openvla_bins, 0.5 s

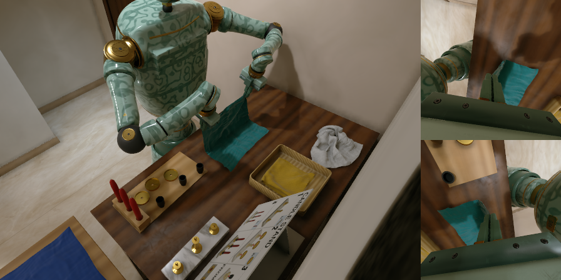R -28 -53 1078, -9 49 87, -71 -64 29, 2. L 169 -214 1225, -19 58 79, 73 62 -28, 2. Base. Camera 897, -2 -69 -72

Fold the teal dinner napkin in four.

141 150 133 135 122 133 0 140 148 135 135 123 133 6 128 128 128
